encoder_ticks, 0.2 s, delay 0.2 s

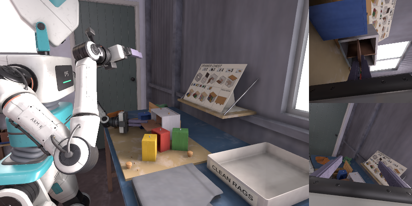R joints 50 28 -18 139 -113 66 1, 400 8 460, 45 89 -7, 86 -42 28, 128. L joints 16 62 -68 112 101 47 -140, 507 230 85, 96 -28 0, 0 0 100, 5. Torso joints 365. Base. Camera 403 -807 448, 15 96 -22, 99 -15 0
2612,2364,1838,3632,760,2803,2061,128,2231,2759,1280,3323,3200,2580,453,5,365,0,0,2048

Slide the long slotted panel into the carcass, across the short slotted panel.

2612,2364,1838,3632,760,2803,2061,128,2250,2746,1289,3294,3201,2558,467,0,365,0,0,2048
